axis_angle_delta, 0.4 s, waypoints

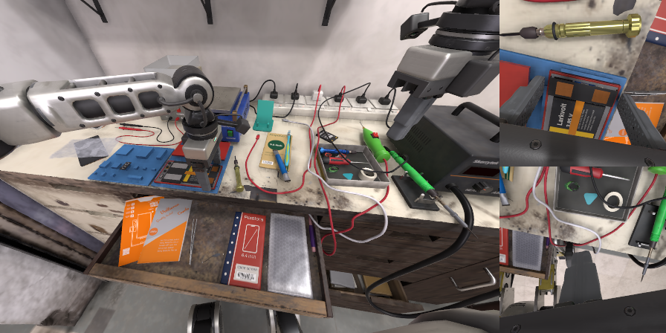R 330 -300 271, 0 0 -100, 17 -98 0, 0. L 428 45 115, -1 0 -100, -96 27 1, 86. Base. Head -8 45. Camera 121 -11 431, 70 -10 -71, -14 -99 0

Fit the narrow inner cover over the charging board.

right position: 0.0 0.0 0.0; gripper: 0.0
left position: 0.0 0.0 0.6; gripper: 8.0
base: 0.0 0.0 0.0
